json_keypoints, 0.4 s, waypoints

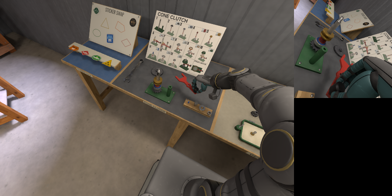R 457 181 954, 4 7 -100, 50 86 8, 14, tips 13 24 104, 16 52 106, 4 51 105. Base. Camera 1 194 1459, 48 28 -83, 50 -87 0
{"arm": {"points": [452.2, 172.6, 1073.8, 448.0, 165.8, 952.9, 465.3, 195.5, 955.5], "thumb": [12.9, 24.2, 103.8], "index": [16.5, 52.0, 105.8], "middle": [3.5, 50.7, 104.9]}, "base": [0.0, 0.0, 0.000]}

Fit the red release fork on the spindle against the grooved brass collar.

{"arm": {"points": [440.0, 189.8, 1077.1, 440.0, 189.3, 956.6, 443.2, 209.4, 958.3], "thumb": [13.5, 43.6, 96.8], "index": [16.4, 35.5, 99.5], "middle": [4.1, 44.7, 102.0]}, "base": [-0.1, 0.0, 0.000]}
